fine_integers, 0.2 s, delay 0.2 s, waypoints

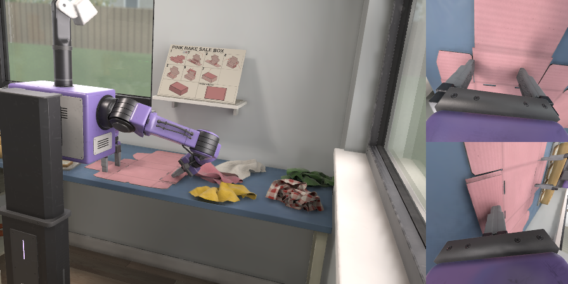R 485 -253 23, 6 76 -64, -13 65 75, 0. L 449 74 15, 0 -1 -100, 100 -1 0, 94. Base. Camera -1036 -935 629, 92 30 -25, 33 -94 7
48477,-25341,2293,-1434,27526,12724,0,44892,7358,1481,22303,21982,-149,9392,0,0,0

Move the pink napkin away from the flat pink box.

48527,-25534,1757,-1486,27798,12228,0,45276,3253,3481,21124,21892,-1234,8100,3,0,-3
